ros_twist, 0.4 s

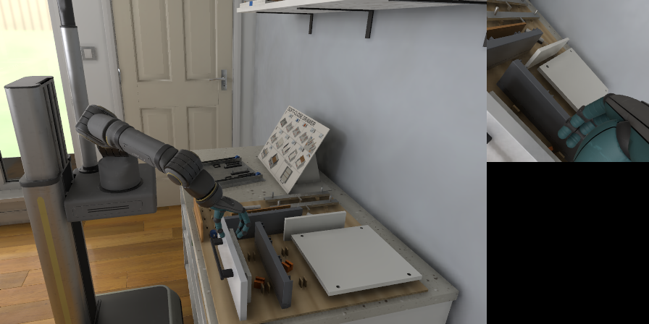R 353 -460 151, 0 0 -100, 100 0 0, 28, tips 13 19 104, 18 60 105, 3 60 105. Base. Camera 197 -1162 627, 24 90 -37, 97 -25 2

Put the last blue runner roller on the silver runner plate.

twist: {linear: {x: -0.002, y: 0.002, z: -0.086}, angular: {x: -0.02, y: 0.01, z: -0.02}}
gripper: {position: 0.028}
thumb: {thumb_x: 0.000, thumb_y: 0.000, thumb_z: 0.000}
index: {index_x: 0.000, index_y: 0.000, index_z: 0.000}
middle: {middle_x: 0.000, middle_y: 0.000, middle_z: 0.000}
cmd_vel: {linear: {x: 0.000, y: 0.000}, angular: {z: 0.000}}
